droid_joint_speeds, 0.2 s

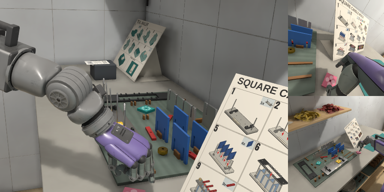R joints 41 75 57 16 -38 -3, 566 -370 860, 16 18 -97, 73 -68 0, 35, tips 15 10 122, 15 85 123, 6 36 87, -9 31 79, -18 32 70. Torso joints 690. Base. Camera 311 -895 1229, 43 84 -32, 90 -44 4

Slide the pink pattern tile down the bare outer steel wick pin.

[0.22, -0.06, 0.031, 0.94, -0.19, -0.82, 0.62, 0.000, 0.000, 0.000, 0.000, 0.000, 0.000, 0.000, 0.000, 0.000, 0.000, 0.000, 0.000, 0.000, 0.000, 0.000, 0.000, 0.000, 0.000, 0.00]
